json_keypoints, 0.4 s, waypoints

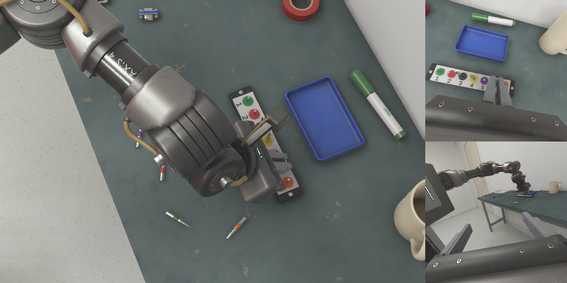R 481 -91 148, -20 98 -7, 98 20 2, 110. L 657 551 39, 44 44 -78, 71 -70 0, 6. Camera 655 186 1012, -10 34 -93, 93 37 3
{"right": {"points": [504.8, -208.0, 156.0, 417.0, -103.9, 146.4, 544.3, -77.6, 148.9]}, "left": {"points": [605.0, 497.9, 133.0, 666.5, 542.1, 39.0, 648.4, 560.1, 39.1]}}

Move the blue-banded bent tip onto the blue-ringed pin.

{"right": {"points": [504.8, -207.8, 156.0, 417.1, -103.7, 146.4, 544.4, -77.4, 148.8]}, "left": {"points": [604.4, 497.6, 125.5, 664.1, 543.7, 31.6, 649.9, 557.8, 31.7]}}
